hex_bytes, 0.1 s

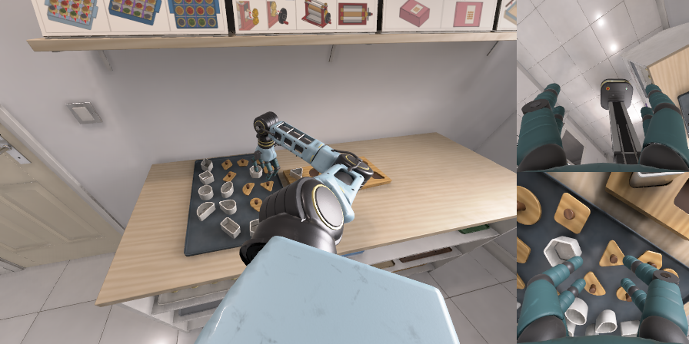R 30 495 553, 1 100 0, 67 -1 -74, 53, tips 19 -35 131, 19 35 131, -19 35 131, -19 -34 131. L -528 267 -97, 0 100 0, 34 0 94, 112, tips 19 66 131, 19 -66 131, -19 -66 131, -19 66 131. Base. Head -70 42. Camera 579, 0 67 74, 100 0 0

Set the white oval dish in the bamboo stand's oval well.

70976380980A80F72385C800800800800800800800800800800800800800800800800800800000800800800800800800800800800800800800800800800800800
